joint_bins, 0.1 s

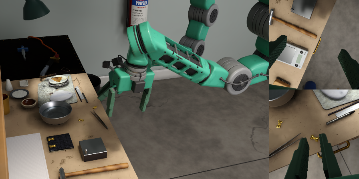R joints -30 -26 34 97 123 90 12, 471 -102 50, 64 -19 -74, -19 -98 9, 21. L joints 4 -17 87 53 117 159 -154, 479 245 218, 10 -10 -99, -99 -12 -9, 104. Torso joints 242. Base. Camera 807 1116 839, -32 -80 -51, -94 34 6

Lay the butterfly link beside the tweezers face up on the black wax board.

135 124 129 132 144 122 110 53 128 128 127 129 129 128 129 255 128 128 128 128
